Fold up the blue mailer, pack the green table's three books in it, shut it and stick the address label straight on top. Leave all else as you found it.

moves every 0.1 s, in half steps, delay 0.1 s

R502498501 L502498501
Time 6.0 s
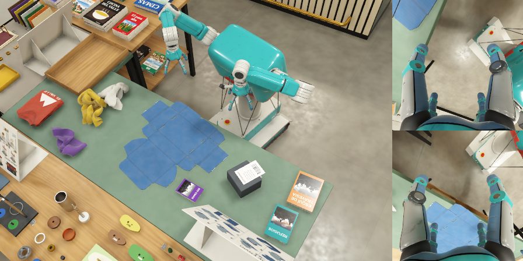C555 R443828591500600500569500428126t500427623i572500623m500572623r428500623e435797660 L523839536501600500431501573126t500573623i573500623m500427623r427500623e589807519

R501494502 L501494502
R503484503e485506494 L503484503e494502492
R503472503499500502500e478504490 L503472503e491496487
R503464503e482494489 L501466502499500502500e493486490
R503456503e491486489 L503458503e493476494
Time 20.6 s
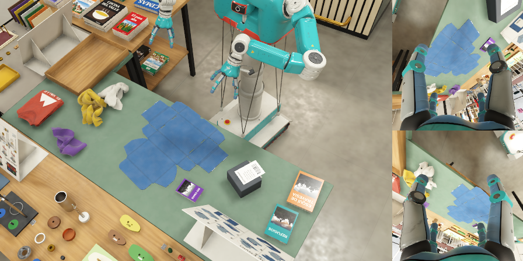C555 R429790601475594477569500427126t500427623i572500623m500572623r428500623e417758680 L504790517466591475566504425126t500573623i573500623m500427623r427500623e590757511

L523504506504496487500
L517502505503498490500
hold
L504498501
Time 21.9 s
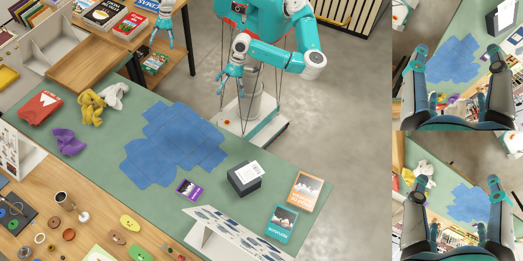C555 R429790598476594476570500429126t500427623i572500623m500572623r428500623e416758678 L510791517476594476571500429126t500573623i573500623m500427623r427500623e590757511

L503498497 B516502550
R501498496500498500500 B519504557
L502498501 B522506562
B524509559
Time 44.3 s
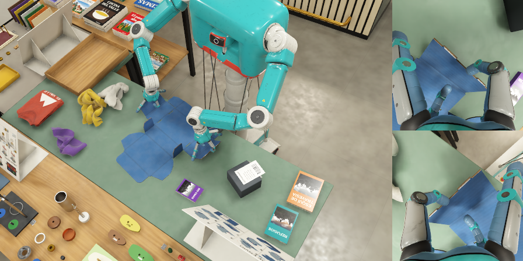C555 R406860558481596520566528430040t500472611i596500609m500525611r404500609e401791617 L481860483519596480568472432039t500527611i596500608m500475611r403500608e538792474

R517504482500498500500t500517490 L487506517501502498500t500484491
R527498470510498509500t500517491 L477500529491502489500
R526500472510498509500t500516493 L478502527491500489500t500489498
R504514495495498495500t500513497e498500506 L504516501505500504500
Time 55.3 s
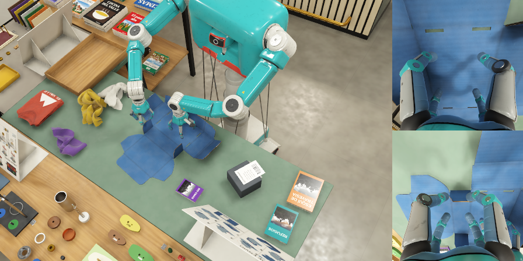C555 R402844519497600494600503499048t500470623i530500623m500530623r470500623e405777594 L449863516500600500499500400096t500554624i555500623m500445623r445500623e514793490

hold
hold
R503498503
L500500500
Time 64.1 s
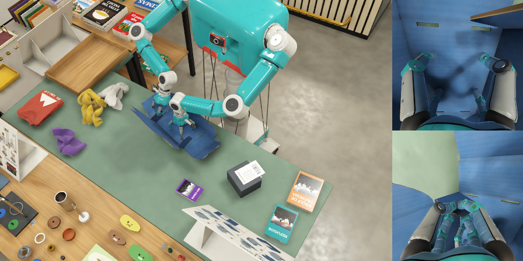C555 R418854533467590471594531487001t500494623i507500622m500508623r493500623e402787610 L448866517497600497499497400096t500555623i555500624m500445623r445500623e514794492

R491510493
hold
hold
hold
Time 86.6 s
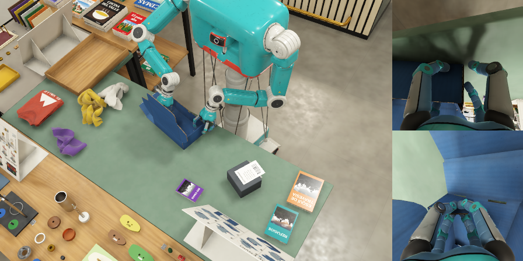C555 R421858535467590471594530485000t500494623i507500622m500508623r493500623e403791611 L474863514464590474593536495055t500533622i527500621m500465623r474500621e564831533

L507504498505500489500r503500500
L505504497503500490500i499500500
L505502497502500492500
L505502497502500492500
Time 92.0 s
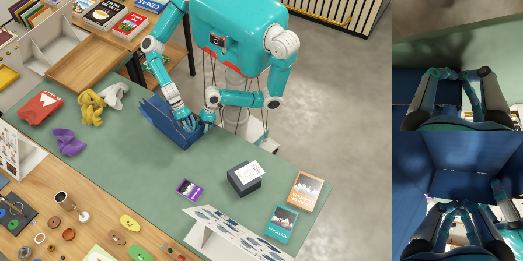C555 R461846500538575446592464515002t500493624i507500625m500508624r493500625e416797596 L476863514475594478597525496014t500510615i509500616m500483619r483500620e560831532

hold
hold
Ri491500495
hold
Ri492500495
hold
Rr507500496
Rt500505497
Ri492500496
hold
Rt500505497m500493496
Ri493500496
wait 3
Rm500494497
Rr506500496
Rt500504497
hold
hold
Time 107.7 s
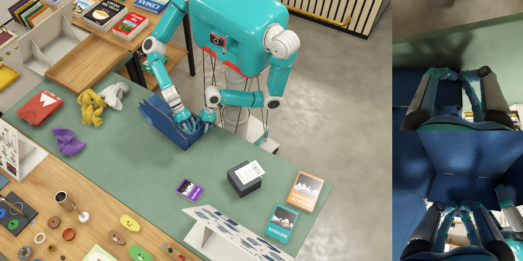C555 R462849498539575446592464517002t500493623i506500621m500508623r492500623e418798595 L477863514475594477597525496009t500510615i509500616m500488617r483500620e560831532

Rr531500473 Li489500493
R496530507i470500475m500465471r530500474
R497514503 Lr521500486
R499494502 Li489500493
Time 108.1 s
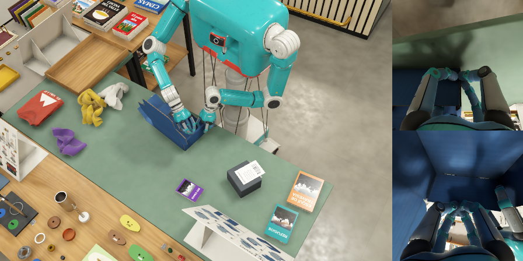C555 R461849499540574446591463517001t500494623i504500621m500508623r496500621e418798596 L477863514475594477597525497009t500510615i509500615m500488617r485500619e560831532

R497480503r530500474
R495470505i470500474m500466471
R496478505i469500474 Lr520500487
R501490502r531500474
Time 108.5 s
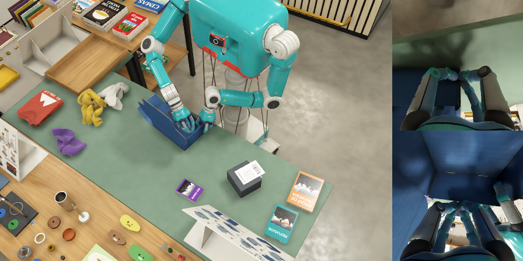C555 R460846499539576447592464516000t500494622i504500621m500506623r495500622e416796596 L476863514475594478597525496009t500510615i509500615m500488617r486500619e560831532

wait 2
Rr531500473
Rt500520486i472500477m500469474r528500477
Rt500513491i480500486m500477484r520500486
Rt500506496i489500494m500486492r511500494
Rt500501499i497500499m500494497r503500499
Rr503500498
Rt500502498
Rm500493496
hold
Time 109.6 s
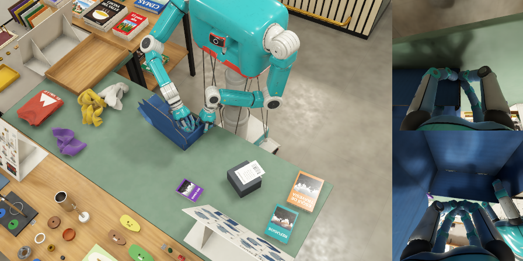C555 R461845499539576447592464516004t500491623i505500623m500508625r494500623e416796596 L476863514475594478597525496009t500510615i509500615m500488617r486500619e560831532

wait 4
R502508499
R505520497i496500498
R504526499
R501524502
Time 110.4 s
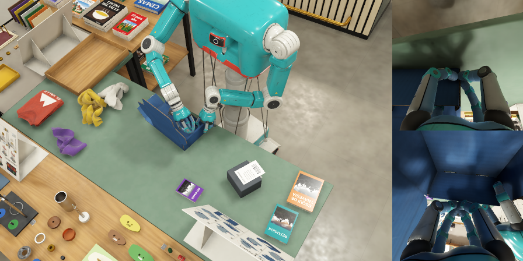C555 R461848499539576447592464516004t500491623i505500623m500508624r494500623e417797595 L476863514475594478597525496009t500510615i509500615m500488617r486500619e560831532

R497522503m500493496r505500498
R495524503i499500499
R495528505
R494532507
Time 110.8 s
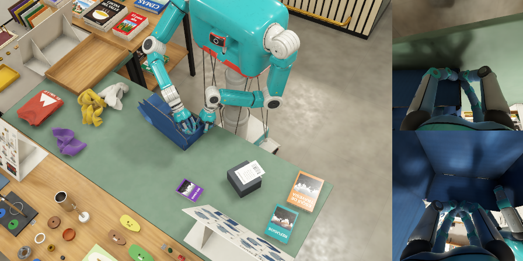C555 R461849499539575446592464517005t500491623i503500621m500509624r493500623e418798596 L477863514475594477597525496009t500510615i508500615m500488617r486500619e560830532

hold
hold
hold
Rt500502498
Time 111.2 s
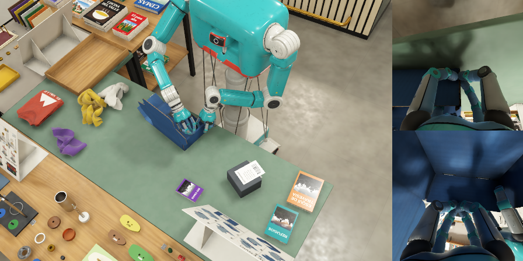C555 R461850499540574446591463517006t500491623i503500620m500510624r493500623e418798596 L477863514475594477597525496009t500510615i508500615m500488617r486500619e560831532

Rt500505497i496500499m500488494r509500495 Lt500504502i494500497m500507496r514500491
Rt500514492i484500490m500475485r521500486 Lt500501500i491500494m500511493r518500488
Rt500522485i474500479m500465472r531500474 Lt500500499i489500493m500512492r519500487
Rt500523484i472500477m500463470r533500471 Lt500497498m500513492
Rt500521486i476500480m500466473r531500475 Lt500498499r520500487
Rt500517490i481500487m500470480r526500481 Lt500499500
Rt500513493i487500492m500476486r520500487
Rt500509496i492500496m500482491r514500492
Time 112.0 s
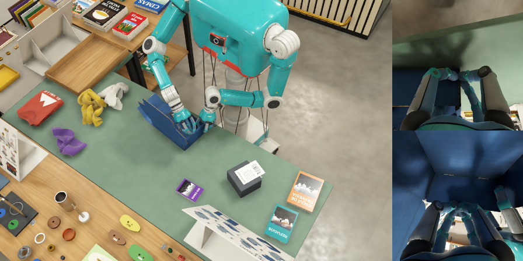C555 R461850499540574445591463517004t500492622i501500620m500509624r493500623e418798596 L477863514475594477597525496009t500510615i508500615m500488617r486500619e560831532

Rt500506498i495500499m500486494r510500495
Ri495500498
Rt500508496i494500497m500484492r512500493
Rt500509495i493500496m500482491r514500492
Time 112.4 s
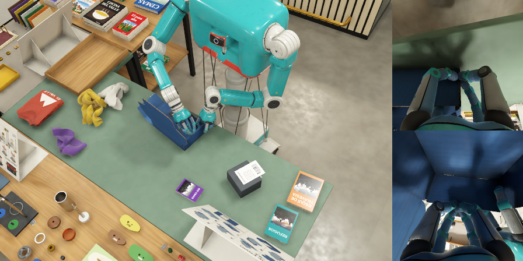C555 R461850499540574446591463517006t500491624i500500620m500510625r492500624e418798596 L477863514475594477597525496009t500510615i508500615m500488617r486500619e560831532

Rt500510495i492500496m500481490r516500491
Rt500511494i491500495m500480489r517500490
Rt500512493i490500494m500479487r519500489
Rt500513493i489500493m500478486r520500488
Rt500514492i488500492m500476485r521500487
Ri487500491m500475484r522500486
Rt500515491i485500490m500474483r523500485
Rt500516490i484500489m500473482r524500484
Rt500517490m500472481r526500483
Rt500518489i482500488m500471480r527500482
Rt500518488i482500486m500470478r528500480
Rt500519487i481500485m500469477r529500479
Rt500520487i480500484m500468476r530500478
Rt500518489i483500487m500470479r527500481
Rt500514492i488500492m500476485r521500487
Rt500509496i494500497m500482491r515500492
Rt500507497i497500499m500486493r512500494
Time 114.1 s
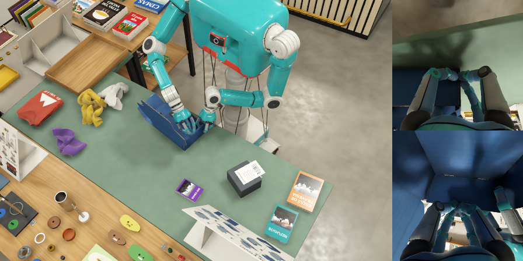C555 R461850499539574445592464517005t500491623i499500620m500509625r492500624e418798596 L477863514475594477597525496009t500510615i508500615m500488617r486500619e560831532

hold
Rt500509495i495500497m500484491r514500492
Rt500507496i497500498m500485492r512500493
hold
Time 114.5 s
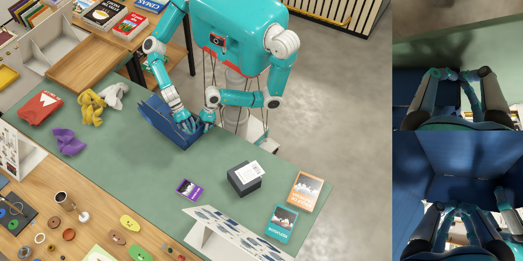C555 R461850499540574445592464517005t500491624i499500620m500510625r492500624e418798596 L477863514475594477597525496009t500510615i508500615m500488617r486500619e560831532

Rr512500494
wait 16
Lt500501500i491500494m500512492r518500488
Lt500505504i499500500m500504498r509500495
Lt500515507i514500506m500489504r492500502
Lt500520508i523500508m500481506r483500504
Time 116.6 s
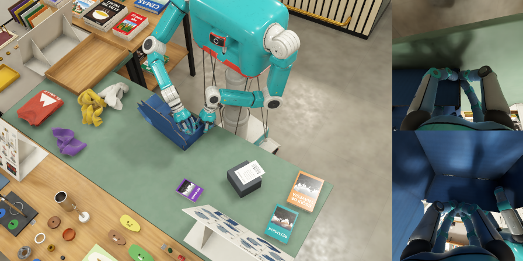C555 R461850499540574446592464517005t500491624i500500620m500510625r492500624e418798596 L477863514475594477597525496012t500513617i508500616m500487617r486500619e560831532

Lt500517505i524500507m500479506r480500504
Li515500503m500486503
Lm500494501r493500501
Lt500501500m500499500r499500500
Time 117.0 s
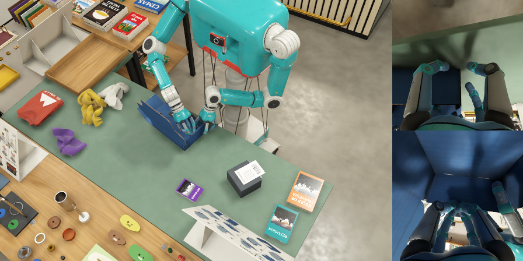C555 R461850499539574445592464517005t500491623i500500620m500510625r491500624e418798596 L477863515475594477597525496050t500531623i531500623m500468623r468500623e560831532

Lr501500500
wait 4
L501500498
hold
hold
R495532505
hold
R495518505
R495500505
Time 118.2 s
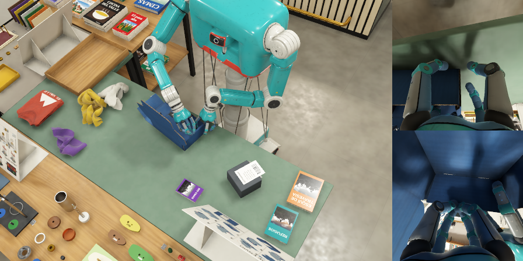C555 R461850499540574445592464517005t500491623i500500620m500510625r491500624e418798596 L477863515474594477597525496051t500532623i532500623m500468623r468500623e560831532

R495478505
R492462508
R496468505t500509496i494500498m500484492r513500493 Lm500501500
Rt500510496i493500497m500483491r514500492
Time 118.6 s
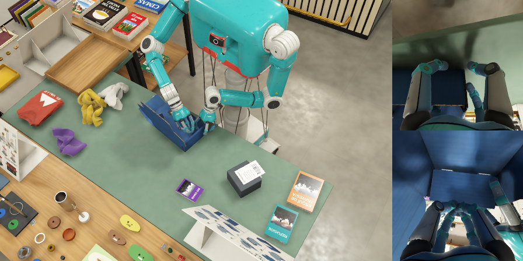C555 R460846500539576447592464516005t500491624i500500620m500509625r492500624e416796597 L477863514475594478597525496051t500532623i532500623m500467623r468500623e560831532

Rt500510495i492500496m500482490r516500491
Rt500511494i490500494m500480488r517500490 Lm500502499
Rt500512493i489500493m500479487r519500489
Rt500513492i488500492m500478486r520500488 Lr501500500
Rt500510494i492500495m500482489r516500491 Lt500496500i496500500m500501500r501500500
Rt500507496i497500497m500487492r510500493 Lt500495500m500500501r500500501
Rt500501498i506500501m500496496r501500497 Lt500495500i495500500m500500501r499500500
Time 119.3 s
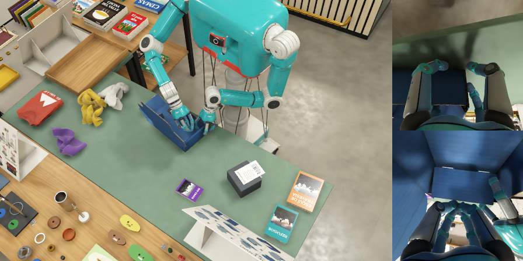C555 R460845500539576447592464516004t500492624i500500620m500509625r492500625e415796597 L477863514475594478597525496050t500530623i530500623m500467623r468500623e560831532

Rt500496499i512500502m500502497r495500498 Lt500496500i495500500m500501500r500500499
Ri513500503m500503498r495500499 Lt500495498i493500498m500509497r510500497
Lt500489495i484500493m500520493r520500493
Ri506500502 Lt500483492i476500488m500528488r528500488
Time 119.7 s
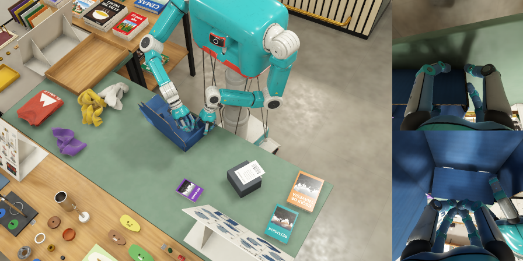C555 R460845500539576447592464516009t500488623i510500622m500511623r489500623e415796597 L477863514475594478597525496042t500524622i524500622m500469623r470500622e560831532

Ri502500501 Lt500488494i482500491m500523490r523500490
Lt500496498i493500497m500518492r517500493
Ri499500500 Lt500514507i514500507m500501502r499500503
Rt500496500i504500500m500505500r496500500 Lt500510506i507500505m500503500r501500501
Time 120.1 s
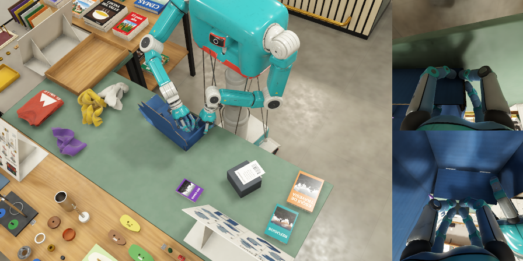C555 R460845500539576447592464516011t500488623i513500623m500512623r487500623e415796597 L477863514474594478597525496025t500513617i513500617m500474622r476500621e560831532

Lt500498500i494500498m500516494r515500494
Lt500482490i475500485m500529484r529500484
Ri502500500 Lt500479488i472500481m500533481r532500481
Lt500487492i478500485m500530482r529500483
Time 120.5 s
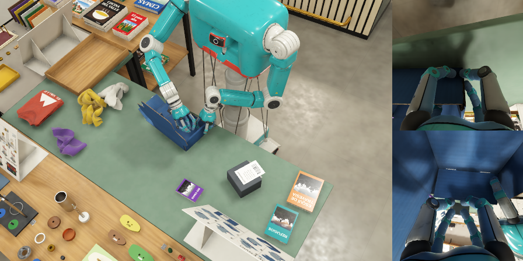C555 R460845500539576447592464516019t500484623i516500623m500516623r484500623e415796597 L477863514475594478597525496021t500511617i512500618m500477621r477500621e560831532

Lt500493496i483500488
Rt500502500i497500500m500498500r502500500 Lt500496498i485500490m500527484
Rt500503499i494500498m500494498r505500498 Lt500501501i492500496m500520490r520500490
Rt500502500i498500500m500498500r502500500 Lt500502502i493500497m500518492r519500491
Rt500504498i494500497m500494497r506500497 Lm500518491
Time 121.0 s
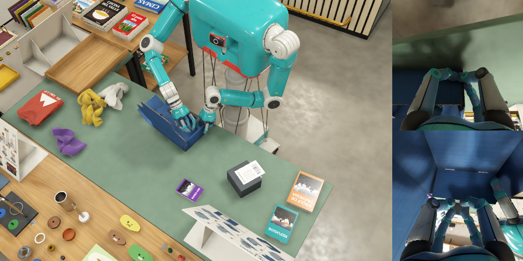C555 R460845500539576447592464516015t500486622i514500622m500514622r486500622e415796597 L477863514474594478597525496016t500507616i507500616m500478621r478500621e560831532

Rt500502501i499500501m500499501r501500501 Lt500498499i490500494m500522489r522500488
Rt500502499i496500498m500496498r503500498 Lt500495497i488500492m500525486r525500486
Rt500507496i488500494m500488494r511500494 Lt500494496i485500490m500528484r528500483
Rt500501499i498500499m500498499r502500499 Li485500489
Rt500506498i492500497m500493497r508500497
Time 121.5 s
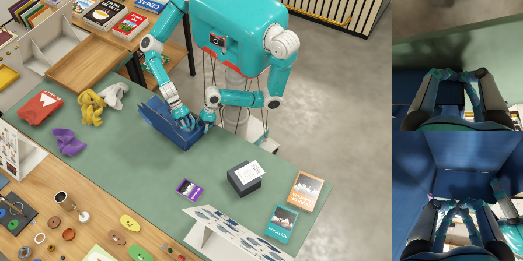C555 R460845500539576447592464516007t500489621i509500621m500509621r490500620e415796597 L477863514474594478597525496015t500507616i507500616m500478621r478500621e560831532

Ri494500497m500494497
Rt500498502i504500503m500503503r497500503 Lt500498498i488500492m500524486r525500486
Rt500499501i500500501m500500501r499500501 Lt500496498i486500491m500526485r526500485
Rt500499502i502500503m500502503r498500503 Lt500495497i485500490m500527484r528500483
Rt500502499i498500499m500498499r502500499
Rt500507497i491500495m500490495r509500495
Rt500501499i498500499m500497499r502500499
Rt500505498i492500496m500492496r507500497
Rt500502502i499500502m500498502r501500502
Ri498500501m500497501
